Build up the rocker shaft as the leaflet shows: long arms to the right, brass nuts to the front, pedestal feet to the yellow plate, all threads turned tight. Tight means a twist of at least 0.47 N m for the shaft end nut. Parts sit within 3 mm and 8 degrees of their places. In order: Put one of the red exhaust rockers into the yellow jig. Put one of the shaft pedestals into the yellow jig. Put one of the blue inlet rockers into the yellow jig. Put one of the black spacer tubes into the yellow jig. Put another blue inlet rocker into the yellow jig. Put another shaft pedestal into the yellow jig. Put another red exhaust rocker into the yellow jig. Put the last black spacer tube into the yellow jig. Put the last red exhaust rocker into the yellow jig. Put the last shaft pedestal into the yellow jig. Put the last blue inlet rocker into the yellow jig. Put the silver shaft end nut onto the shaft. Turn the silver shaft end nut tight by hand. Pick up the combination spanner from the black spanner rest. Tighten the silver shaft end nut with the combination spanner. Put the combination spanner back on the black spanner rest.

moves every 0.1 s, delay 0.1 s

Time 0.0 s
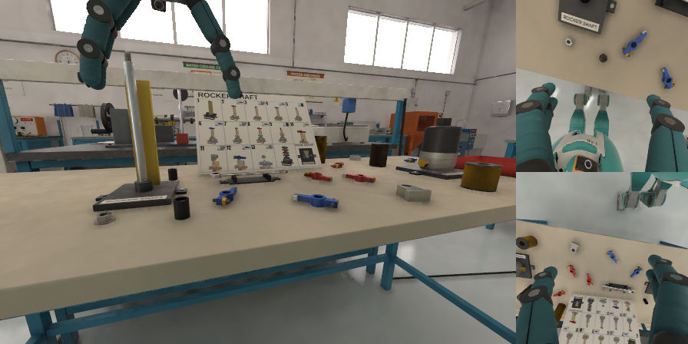C512 R548445313500600500412500453126t500425646i512574647m488574647e605412272 L475482307500600499588500547126t500575645i512426647m488426647e414435264 E472512

hold
R500498500e502502505 L500497500
R500491499e506504513 L500491500e501496500
R501484499501500500500e507499516 L501483500501500500500e502491500
R501478499501500501500e505490512 L501477499e503485498
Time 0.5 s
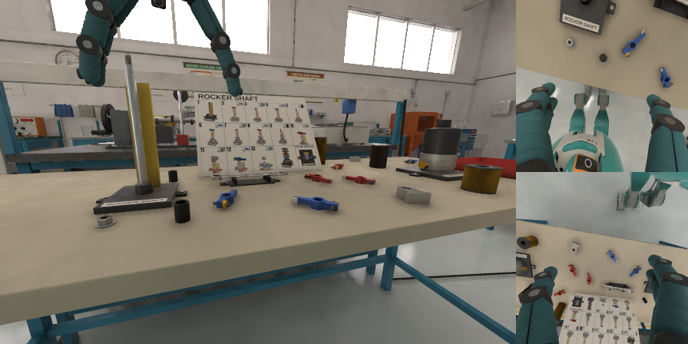C512 R549445312500600501412500453126t500425646i512574647m488574647e607416276 L475481306500600500588500547126t500575645i512426647m488426647e415436263 E472512

R501472498e502482506 L500471499501500501500e504479497
R501473498e500478501 L500473499e505478496
R500477499501500500500e501477498 L500477499e504478495
R500480500e502476496 L500479500e504478494
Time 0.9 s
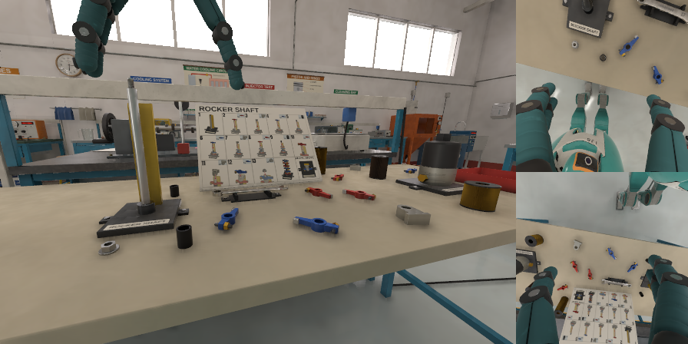C512 R550444310499600502412500453126t500425646i512574647m488574647e609418276 L476480305499600501588500547126t500575645i512426647m488426647e417437260 E472512

R501478499e501473493 L500477500501500500500e505476493
R501479499e501472491 L500479499e505477492
R501480499e500471490 L500480499e506478491
R500480500e500470488 L500480500e508478490
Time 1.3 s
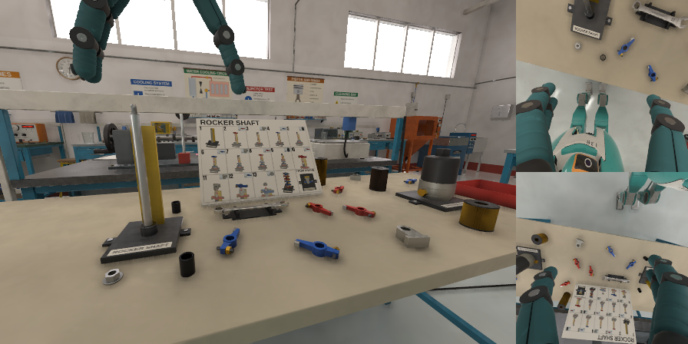C512 R551446308499600502412500453126t500425646i512574647m488574647e609417271 L477482303499600502588500547126t500575645i512426647m488426647e420439256 E472512

R500481501e498468487 L500482501e510479489
R500486502e496468486 L500488501499500500500e511482488
R499494504499501500500e494473489 L499496501498500499500e511489490
R498502504498500499500e495487498 L499504502e505500496
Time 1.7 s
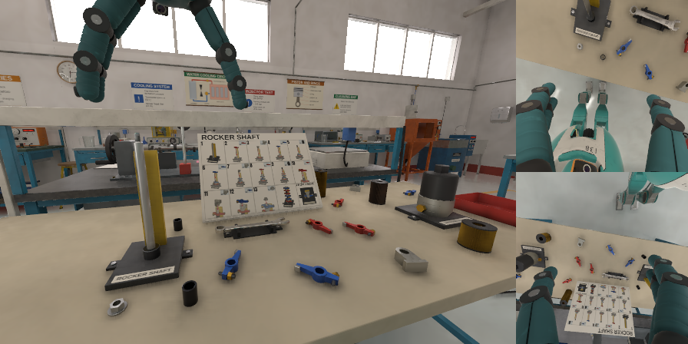C512 R551452308499600501412500453126t500425646i512574647m488574647e608416264 L477488303500600500588500547126t500575645i512426647m488426647e425443250 E472512

R498504503e498499503
hold
L500495500
R501497498
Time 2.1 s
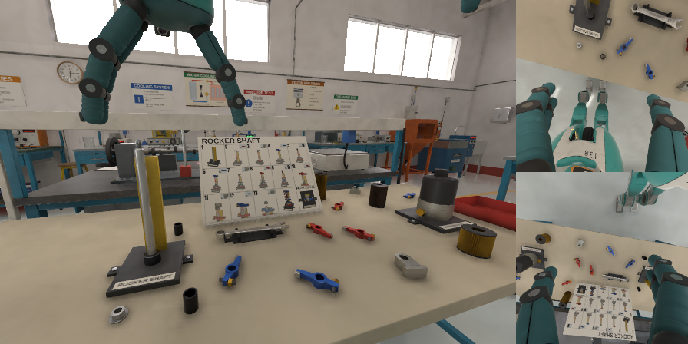C512 R550454309500600500412500453126t500425646i512574647m488574647e607416265 L477491303500600499588500547126t500575645i512426647m488426647e425445250 E472512

L500498499500500500500 E503500
L500499500 E521502
E551505
E582508
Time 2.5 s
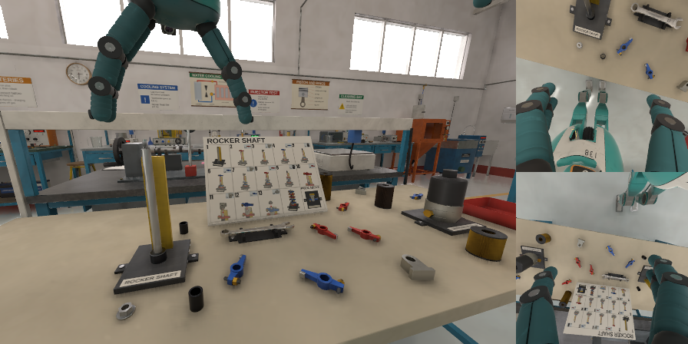C513 R557454305500600500408500460126t500425646i512574647m488574647e610416256 L483490305501600499591500540126t500575645i512426647m488426647e428445256 E476512

E602509
E602509
E582507
hold
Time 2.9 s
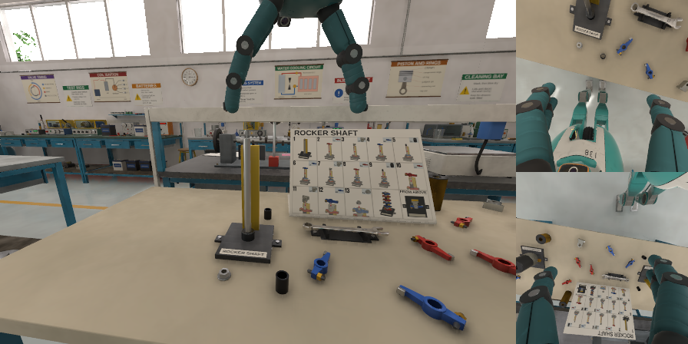C515 R585453274500600500400500501126t500425646i512574647m488574647e614415208 L518489304500600499600500500126t500575645i512426647m488426647e447444282 E500515

hold
hold
hold
hold
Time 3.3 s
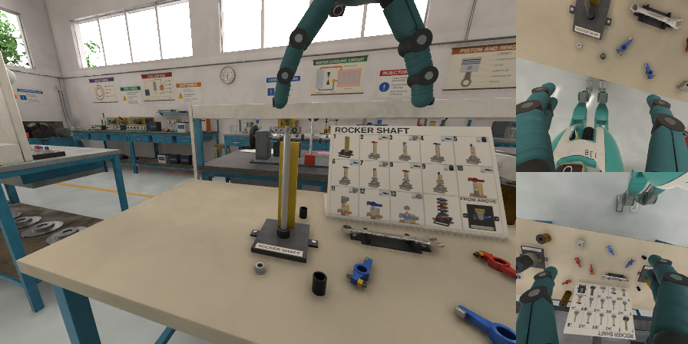C515 R589452267500600500400500509126t500425646i512574647m488574647e612415199 L524489302500600499600500492126t500575645i512426647m488426647e452444285 E505515

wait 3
R502499500501502501500
R507498501502505501500
R513496502503509501500
R519495502503513503500
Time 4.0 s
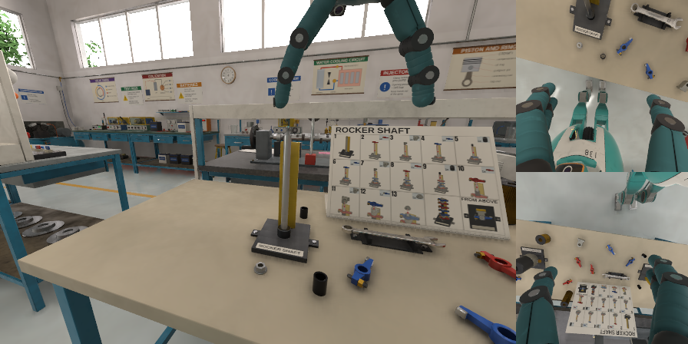C515 R591452267499600502401499514126t500425646i512574647m488574647e614416198 L524489302500600499600500492126t500575645i512426647m488426647e452444285 E505515

R525495502504517504500
R531496502505521505500e511512491
R535497503505524506500
R539499503505527507500
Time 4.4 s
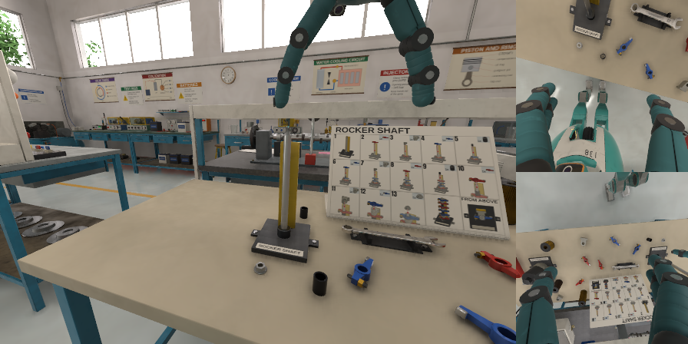C515 R602449269493599509409490540126t500425646i512574647m488574647e619422195 L524489302500600499600500492126t500575645i512426647m488426647e452444286 E505515

R543503503504530509500e517522495
R545508503502532511500e517524497
R545513504500534511500e517526501
R544519506499535512500e516527504
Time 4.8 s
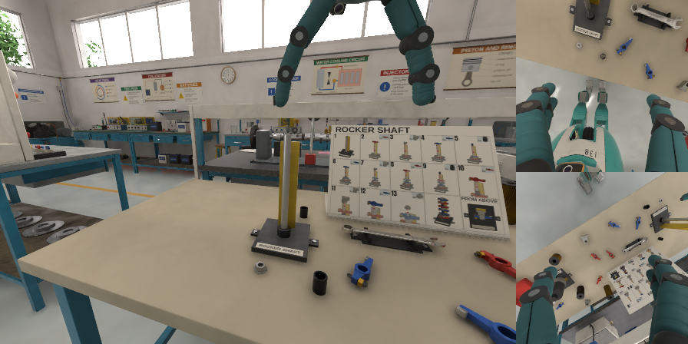C515 R619450270486597518434477571126t500425646i512574647m488574647e625430194 L524489302500600499600500492126t500575645i512426647m488426647e452443286 E505515

R542525509497535513500e515529509
R537530513494535514500e514530516
R532535516492534514500e511528520
R525537520490533512500e508526525
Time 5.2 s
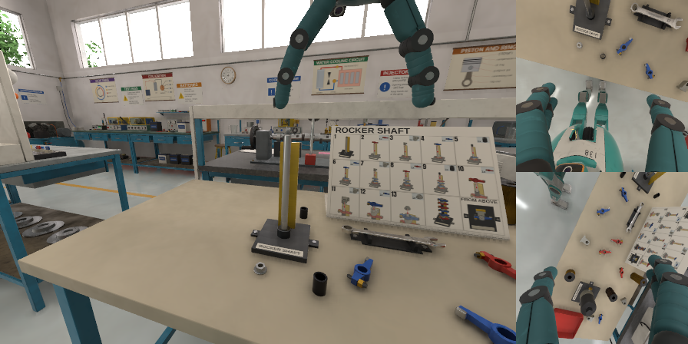C515 R639463275476594524492474596126t500425646i512574647m488574647e633446201 L524489302500600499600500492126t500575645i512426647m488426647e452444286 E505515

R518537522487533511500e505526529
R511537526485531509500e502521535
R505534529485529507500e497516536
R499531530484528504500e494513539
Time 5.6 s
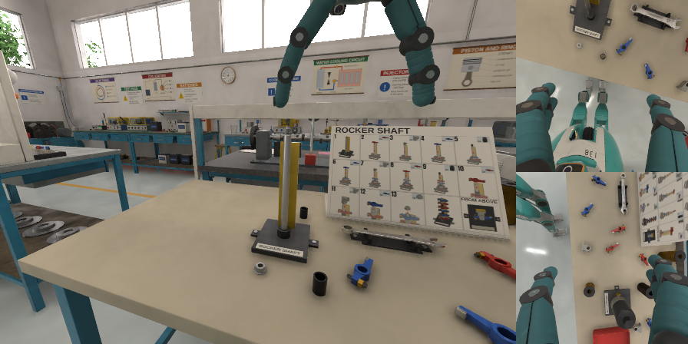C515 R646479285470594518541496591126t500425646i512574647m488574647e634455216 L524489302500600499600500492126t500575645i512426647m488426647e452444286 E505515

R496522529484527501500e490505538
R492521529484525499500e487503539
R490513528486524496500e486499537
R490506526487523493500e483495534
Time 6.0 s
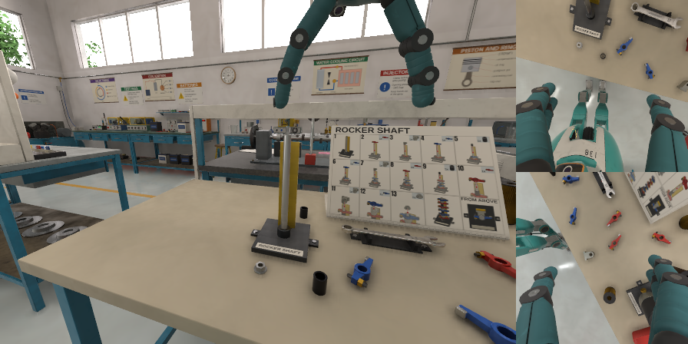C515 R644489298473596506573517566126t500425646i512574647m488574647e628457233 L524489302500600499600500492126t500575645i512426647m488426647e452443286 E505515

R490500524488521491500e480491532
R490496521490520490500e481489528
R490492519492518490500e481489524
R492489516495516490500e483488520
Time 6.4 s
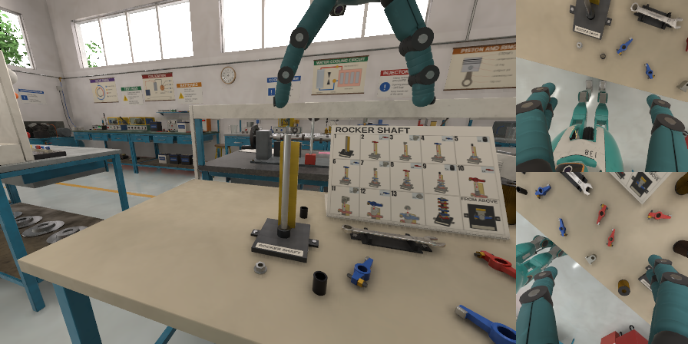C515 R641489306483599497590517540126t500425646i512574647m488574647e622454243 L524489302500600499600500492126t500575645i512426647m488426647e452444286 E505515

R493488513496515490500e483489516
R495487510497513491500e485489514
R496489508498510493500e488491511
R497492506499507495500e491493508
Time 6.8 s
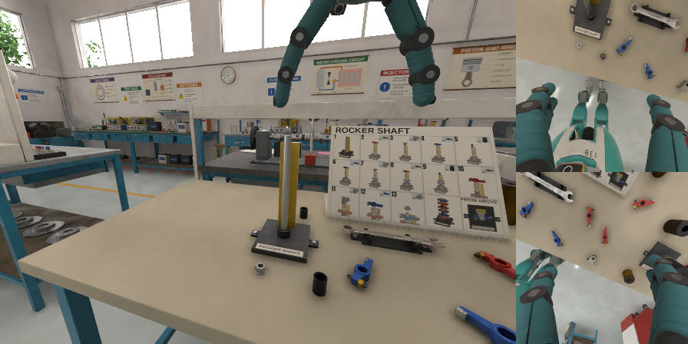C515 R638484313497600492599504515126t500425646i512574647m488574647e613448252 L524489302500600499600500492126t500575645i512426647m488426647e452444286 E505515

R498493504499505496500e493494504
R499496501e496497502
hold
hold
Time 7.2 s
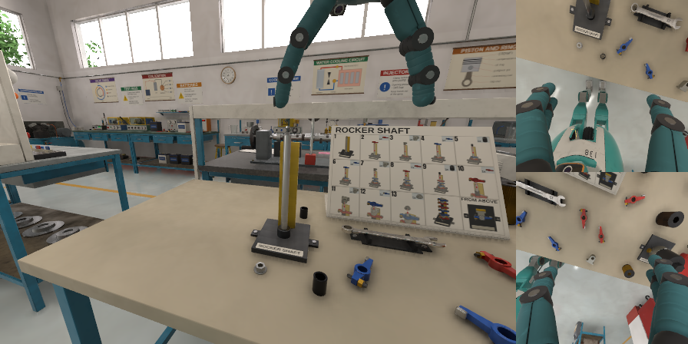C515 R637482314501600490600500509126t500425646i512574647m488574647e611446253 L524489302500600499600500492126t500575645i512426647m488426647e452443286 E505515

hold
hold
R500506500t500507500i500494500m500494500 L494500498
R500514500t500512500i500488500m500488500 L487499496
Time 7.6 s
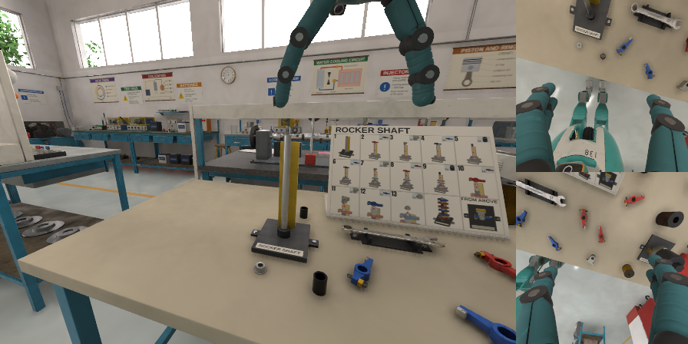C515 R637483314501600490600500509126t500426646i512572647m488572647e612447253 L523489302500600499600500492126t500575645i512426647m488426647e451443286 E505515

R500526500t500511500i500489500m500489500 L475498494500499500500
R499537500t500509499i500490499m500490499 L463497491
R499547500t500507500i500489500m500489500 L454497488500499500500
R500553500t500506500i500489500m500489500 L448496486499498500500
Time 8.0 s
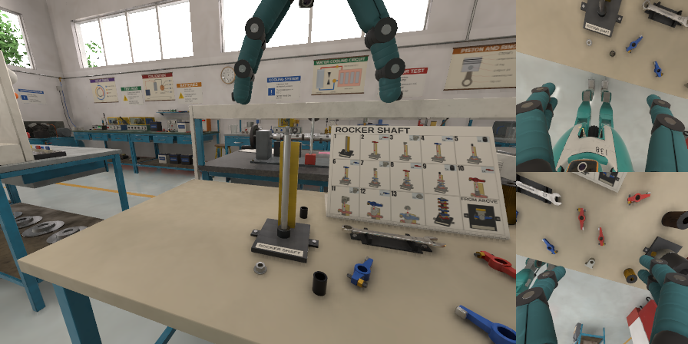C515 R637498314501599490600500509101t500440646i512558647m488558647e617455250 L508488298500600500600500493126t500575645i512426647m488426647e435443286 E505515

R500555500t500506500i500488500m500488500 L446497486499498501500
R500556500t500506500i500489500m500489500 L445496486499498501500
R500556499t500507500i500489500m500489500e505520496 L446496485499497500500
R500555499t500508500i500488500m500488500 L445496485500497500500
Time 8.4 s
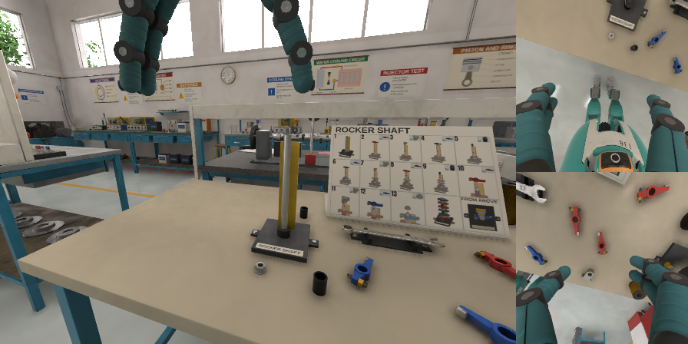C515 R637523314501599490600500509080t500447646i512545647m488545647e620465247 L484486292501600500600499497126t500575645i512426647m488426647e411443282 E505515

R500553500t500509500i500488500m500488500 L445496486500497501500
R500552500t500509500i500488500m500488500 L445497486499497501500
R500544500501499500500t500509500i500488500m500488500 L447496486499498501500e453498466
R500535499t500509500i500488500m500488500 L446496486499498501500
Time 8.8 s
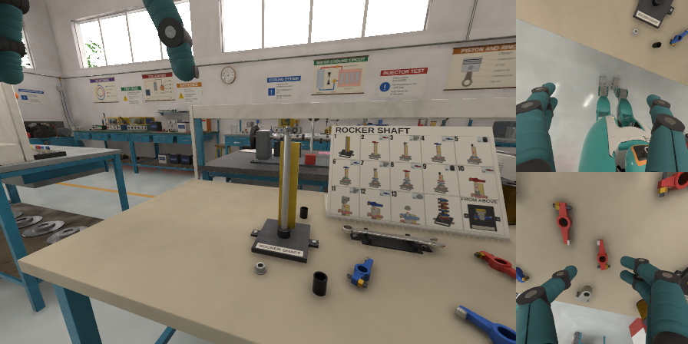C515 R637545314501599490600500509056t500457646i512531647m488531647e620475248 L460485286500600500600500501126t500575645i512426647m488426647e389443269 E505515

R500524499t500511500i500489500m500489500 L446496485499497501500
R500514500t500512500i500494500m500494500 L446496485499497500500
R499506500t500512500i500496500m500496500 L446496486500498500500
R500502500t500512500 L446496486500498501500
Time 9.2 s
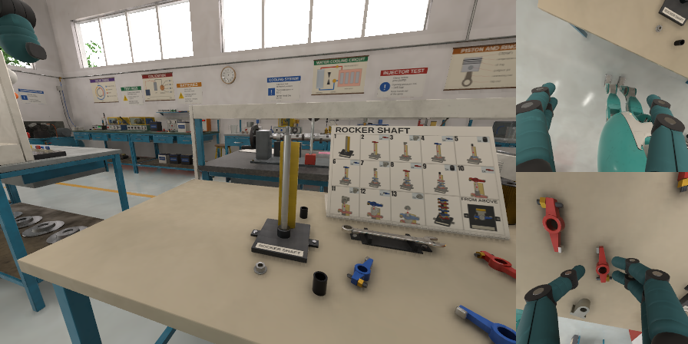C515 R637552314501600490600500509034t500470646i512521647m488521647e619479249 L436483280501600500600499505126t500575645i512426647m488426647e371443247 E505515

Rt500507498i500493498m500493498 L447496486499498501500
Rt500503500i500499500m500499500 L449496487499498501500
Rt500502500 L457497489
L466498491500499501500
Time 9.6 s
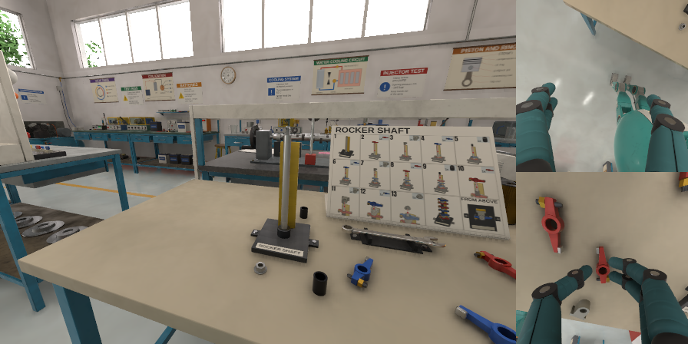C515 R637552314501600490600500509024t500477645i512518646m488518646e619479249 L415481274500600500600500507126t500575645i512426647m488426647e363442224 E505515

L477498494
Rt500501500i500501500m500501500 L485499497
L493500499
hold
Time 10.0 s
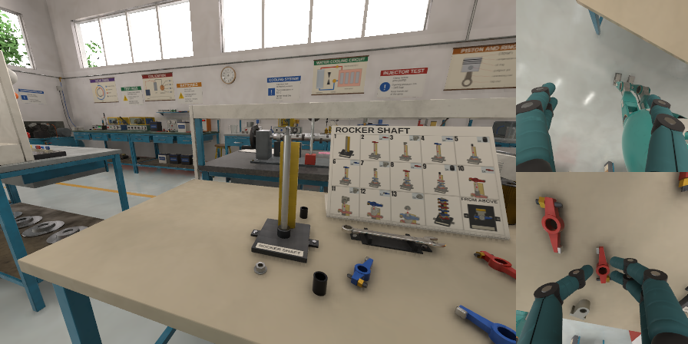C515 R637552314501600490600500509024t500479646i512520647m488520647e619479249 L408481272500600500600500508126t500575645i512426647m488426647e362441216 E505515

hold
hold
R499504501
R499508501
R499513501
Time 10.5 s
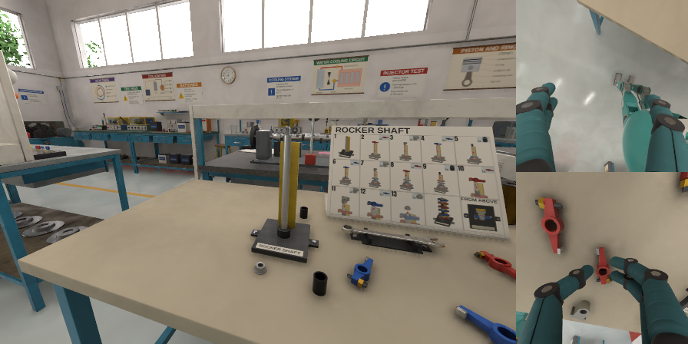C515 R637553314501600490600500509024t500479646i512520647m488520647e619479249 L407481272500600500600501508126t500575645i512426647m488426647e362441216 E505515

R500516501
R500516500
R500512500
R500508500
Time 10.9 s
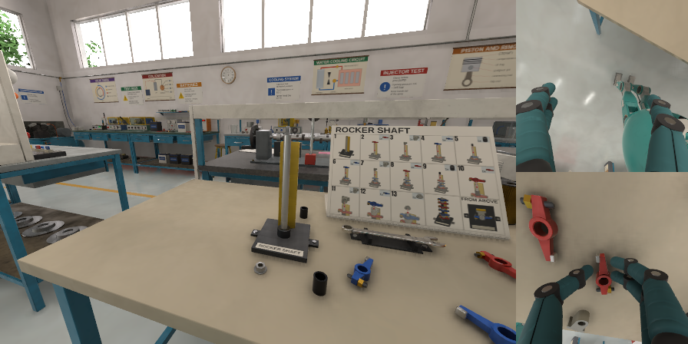C515 R637560314501600490600500509024t500479646i512520647m488520647e617483250 L408481272499600500600501508126t500575645i512426647m488426647e362441216 E505515

R500505500
hold
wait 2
R500501500
R500502500
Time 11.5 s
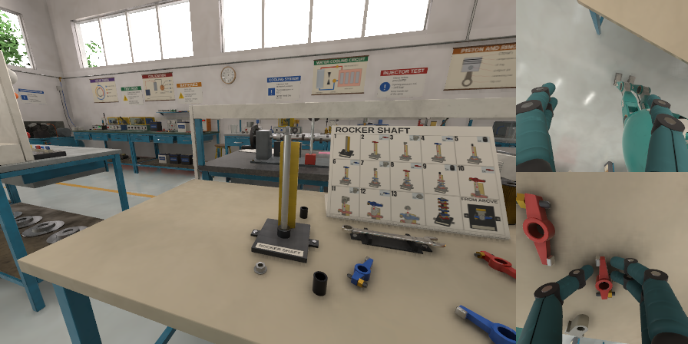C515 R637561314501600490600500509024t500479646i512520647m488520647e616484251 L408481272499600500600501508126t500575645i512426647m488426647e362441216 E505515

R500502500
R500500500
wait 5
Rt500505500i500495500m500495500
hold
Rt500505500i500495500m500495500
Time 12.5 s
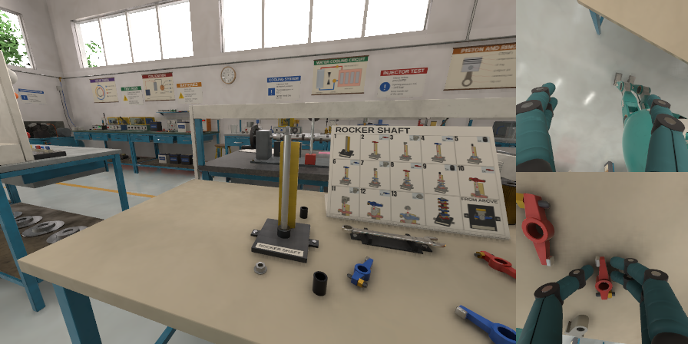C515 R637561314501600490600500509020t500481646i512518647m488518647e616484251 L408481272499600500600501508126t500575645i512426647m488426647e362441216 E505515

Rt500505500i500495500m500495500
Rt500505500i500495500m500494500
Rt500505500i500495500m500499500
Rt500499500i500495500
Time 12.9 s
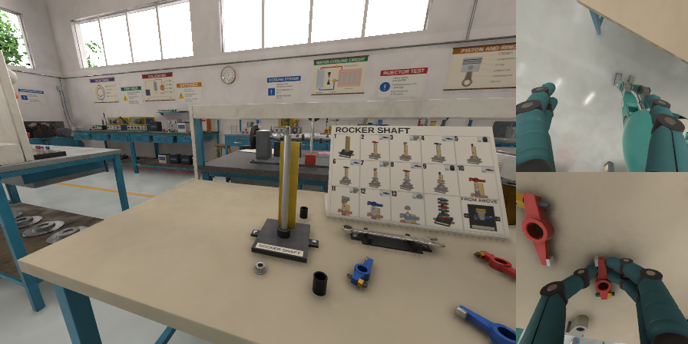C515 R637561314501600490600500509010t500486646i512512647m488514647e616484251 L407481272499600500600501508126t500575645i512426647m488426647e362441216 E505515

Rt500503499i500499500m500497499
Rt500514494i500490496m500487495
Rt500525487i500483492m500479491
R500500499t500530482i500478488m500475488
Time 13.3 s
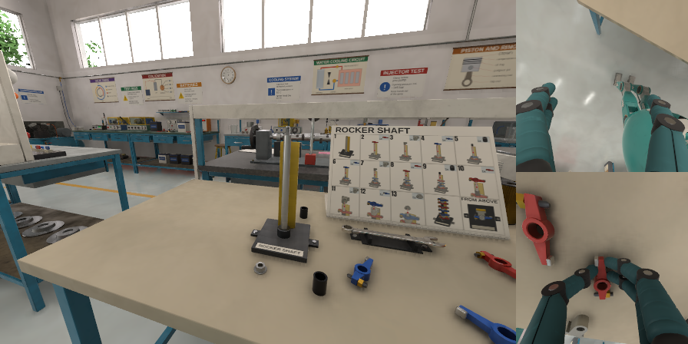C515 R637561314501600491600500509007t500488646i512511647m488513647e616484251 L407481272499600500600501508126t500575645i512426647m488426647e362441216 E505515

R500497499i500478488
R500493500
R500489501
R500487500
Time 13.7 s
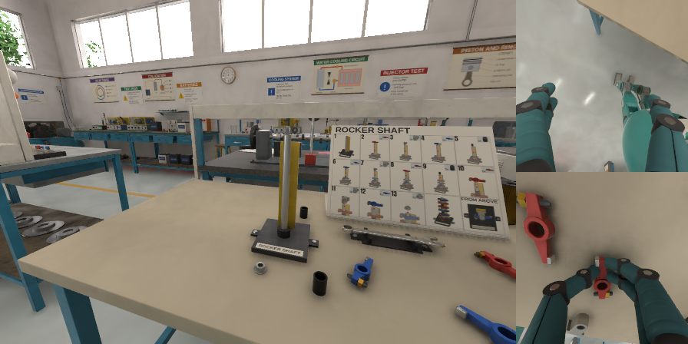C515 R637559314501600491600500509005t500489645i512510646m488512647e617483250 L408481272499600500600501508126t500575645i512426647m488426647e362441216 E505515

R500486500
R500488501
hold
hold
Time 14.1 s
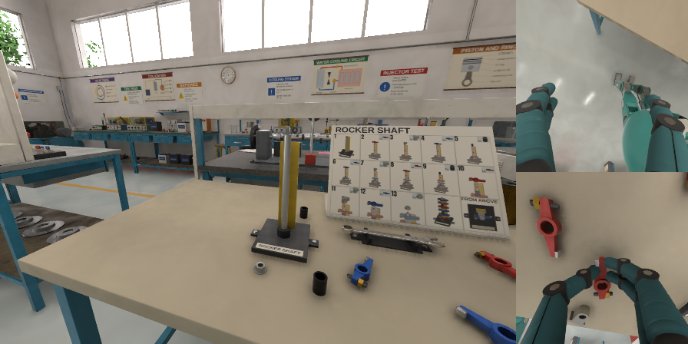C515 R637555314501600491600500509005t500489645i512510646m488512647e618481249 L407481272499600500600501508126t500575645i512426647m488426647e362441216 E505515

R500500499
hold
R500499500
R498498501
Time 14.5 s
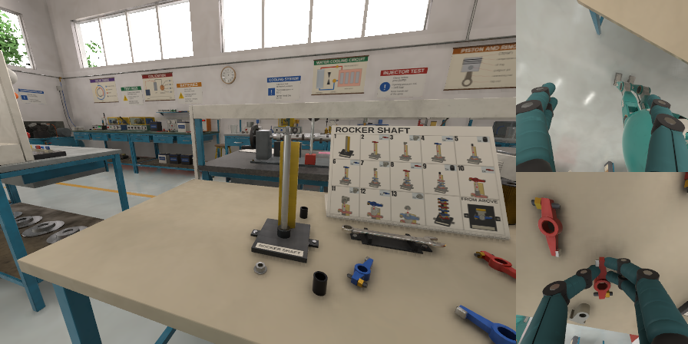C515 R637554314501600491600500509005t500489645i512510646m488512647e618481249 L408481272499600500600501508126t500575645i512426647m488426647e362441216 E505515

R493495502500497501500
R486489504500491501500
R475481508500482502500
R465473511500473504500
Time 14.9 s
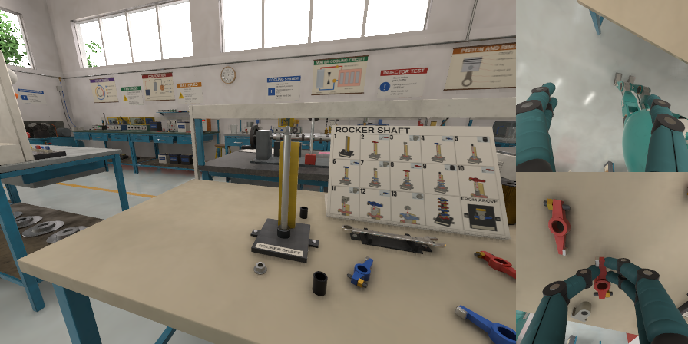C515 R632551316501600491598501519005t500489645i512510646m488512647e619478249 L408481272499600500600501508126t500575645i512426647m488426647e362441216 E505515

R458468512500464505500
R456467512501458506500
R458468512501456506500e494485508
R461470511502456505500e492486510
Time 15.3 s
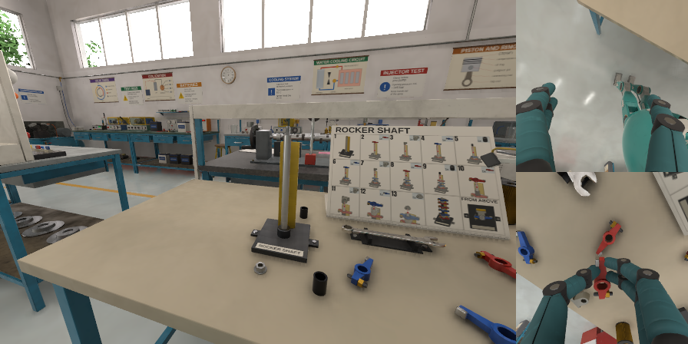C515 R614537321498600492573506568005t500489645i512510646m488512647e617472252 L408481272499600500600501508126t500575645i512426647m488426647e362441216 E505515

R462472511502456505500e491489510
R465473511502456505500e490490511
R466476509502456505500t500527484e489493512
R466473510503456505500e488492511
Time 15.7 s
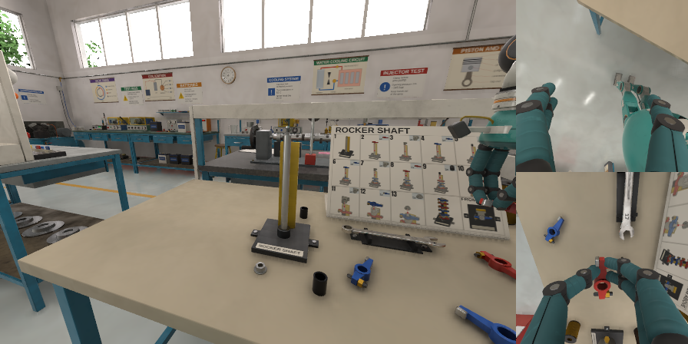C515 R598526325496600494514506599005t500489645i512510646m488512647e613468256 L408481272499600499600501508126t500575645i512426647m488426647e362441216 E505515

R467474510503455504500e486491512
R468477509503455503500e486492513
R468476509504456503500e486492512
R468475509504456504500e484491512
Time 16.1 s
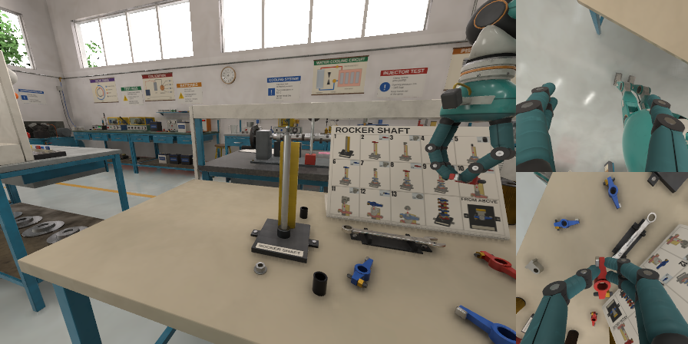C515 R584515330493600496449500586005t500489645i512510646m488512647e607464261 L408481272499600500600501508126t500575645i512426647m488426647e362441216 E505515

R467475509504455503500e482490513
R467476510505455503500e480491513
R466476510505456503500e479491513
R466475510505456502500e477489513
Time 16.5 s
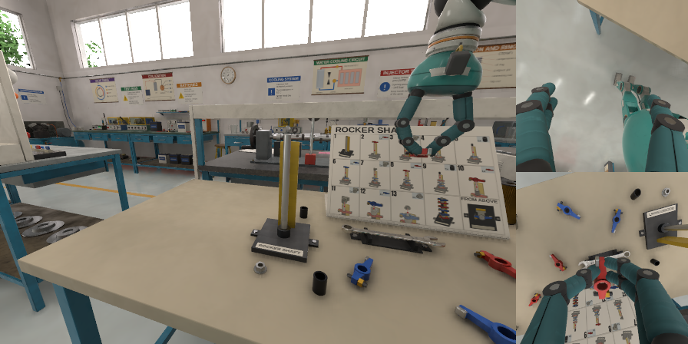C515 R570504334490600498407491535005t500489645i512510646m488512647e599460267 L408481272499600500600501508126t500575645i512426647m488426647e362441216 E505515

R463477510505455501500e473490514
R461476511506456502500e471489513
R458477512507456502500e466488512
R455482512507457501500i500478488m500475487e461489512
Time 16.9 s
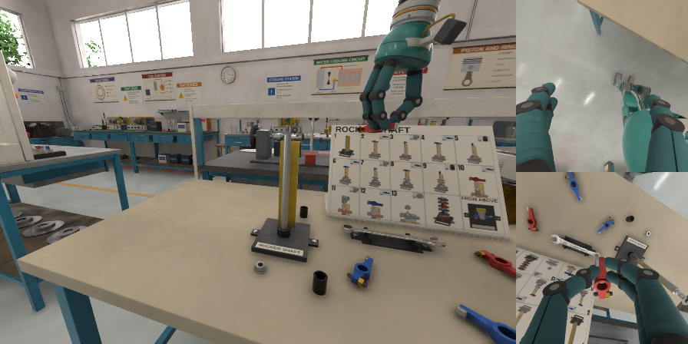C515 R553493339488599500406488468005t500489645i512510646m488512647e585455273 L407480272499600500600501508126t500575645i512426647m488426647e362441216 E505515

R452486513507459501500e457490512
R450492514506461501500e452492511
R447496515506465500500e443493509
R451498513505472500500e442493504
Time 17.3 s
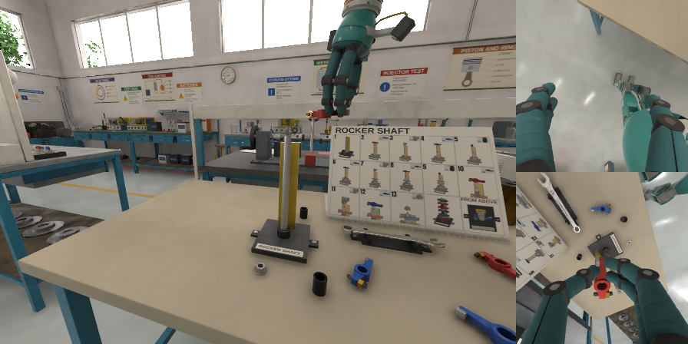C515 R532489345486599502441493420005t500489645i512510646m488512647e563452278 L408481272499600499600501508126t500575645i512426647m488426647e362441216 E505515

R470502508503485500500
R490503503
R500501501
R501502501
